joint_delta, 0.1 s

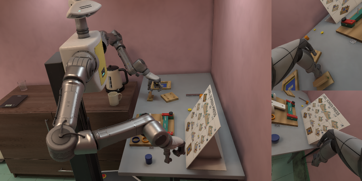R joints -9 70 -7 120 75 -51 -18, 465 -441 152, 0 0 -100, 74 67 0, 17, tips 16 27 122, 17 75 123, 7 47 80, -11 43 71. L joints 9 81 -64 130 -3 -40 78, 412 336 93, 0 0 -100, -96 27 0, 23, tips 15 -24 122, 17 -78 124, 7 -47 80, -11 -44 71. Torso joints 909. Base. Camera 399 -1259 922, -7 89 -45, 99 3 -11

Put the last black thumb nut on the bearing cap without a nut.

R501500499500499499501500t501501500i500500500m500500500r500500500 L399536570467444535594500t500500500i500500500m500500499r500500500 B500500500
